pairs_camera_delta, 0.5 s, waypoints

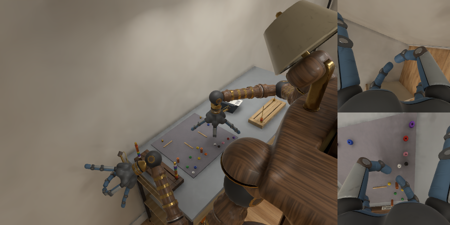R 302 130 1519, 10 77 63, -20 64 -74, 23, tips 0 -22 163, 146 0 158, 0 21 163, -146 0 157. L -313 365 1122, -85 51 8, -13 -37 92, 12, tips 0 16 163, 144 0 159, 0 -16 163, -143 0 160. Base. Camera 2023, -10 -77 -63

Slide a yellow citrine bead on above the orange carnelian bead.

R: position x=-115 y=+81 z=+2 rotation rx=+0.5 ry=+2.6 rz=+2.3 grip=+1 thumb thumb_x=+0 thumb_y=+0 thumb_z=+0 index index_x=+0 index_y=+0 index_z=+0 middle middle_x=+0 middle_y=+0 middle_z=+0 ring ring_x=+0 ring_y=+0 ring_z=+0 | L: position x=+0 y=+1 z=+0 rotation rx=+0.0 ry=+0.0 rz=+0.1 thumb thumb_x=+0 thumb_y=+0 thumb_z=+0 index index_x=+2 index_y=+0 index_z=-2 middle middle_x=+0 middle_y=+0 middle_z=-1 ring ring_x=-4 ring_y=+0 ring_z=-4 | base forward=+0 left=+0 turn_left=+0.0
